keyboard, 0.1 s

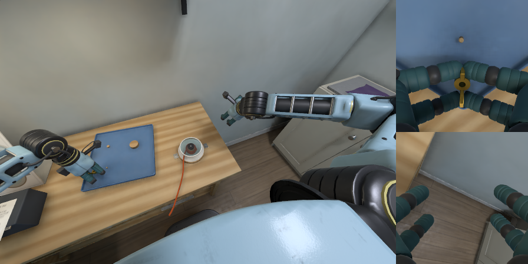R 157 441 449, -8 76 64, 64 -45 62, 66, tips 19 -41 126, 19 41 125, -19 41 125, -19 -41 126. L -407 521 186, 0 100 0, 83 0 -55, 0, tips 19 7 107, 19 -7 108, -19 -7 108, -19 7 108. Base. Camera 553, 0 80 60, 100 0 0

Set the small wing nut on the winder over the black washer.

L> d6 r8 w2
